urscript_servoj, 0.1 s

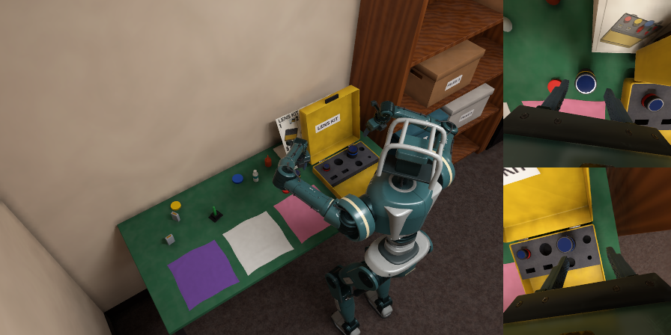R joints 62 60 -49 116 70 -99 47, 467 -289 205, 31 -1 -95, -1 -100 1, 70. L joints 98 22 -115 78 97 -65 41, 552 109 92, 11 -1 -99, -24 -97 -1, 66. Torso joints 432. Base. Camera -551 927 1764, 57 -29 -77, -52 -85 -7
servoj([1.0795, 1.0405, -0.8514, 2.0161, 1.2189, -1.7239, 0.8122]) # right
rq_move(93) # right
servoj([1.7031, 0.3779, -2.0094, 1.3695, 1.6926, -1.1424, 0.7209]) # left
rq_move(101) # left
set_torso([0.432])
set_base([0.000, 0.000, 0.0000])

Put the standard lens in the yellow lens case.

servoj([1.0777, 1.0407, -0.8523, 2.0166, 1.2173, -1.7219, 0.8126]) # right
servoj([1.6734, 0.3596, -2.0401, 1.3390, 1.6888, -1.0995, 0.7126]) # left
rq_move(111) # left
set_torso([0.433])
